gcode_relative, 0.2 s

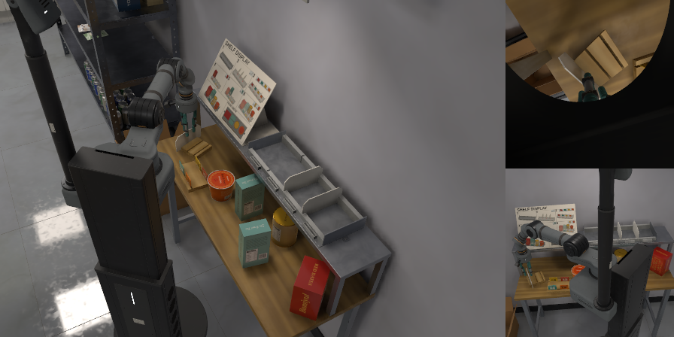R 687 67 96, 0 0 -100, -43 -90 0, 36. Base. Camera -974 -605 1512, 72 15 -68, 24 -97 4

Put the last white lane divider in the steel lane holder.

G91 G1 X-0.1 Y0.1 Z-15.3
